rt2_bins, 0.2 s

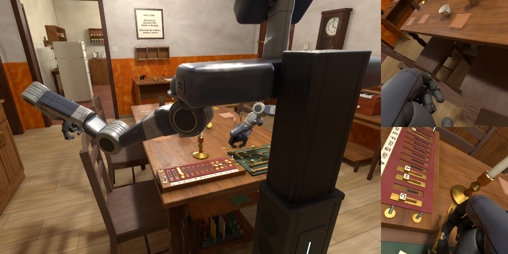R 468 -179 840, -5 1 -100, 37 93 -1, 2, tips 18 33 107, 19 56 109, 7 45 63, -10 42 56, -22 41 51. L 491 587 1013, 0 -1 -100, -88 47 0, 13, tips 17 -27 107, 17 -67 108, 6 -43 74, -10 -40 66, -21 -39 60. Base. Camera -449 394 1375, 88 -30 -36, -32 -95 -1

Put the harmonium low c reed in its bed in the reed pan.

0 118 175 127 128 131 92 255 128 128 128 128 128 128 128 128 128 128 128 128 128 128 128 128 128 128 128 128 128 220 128 128 128 128 128 128 128 128 128 128 128 128 128 128 128 128 128 128
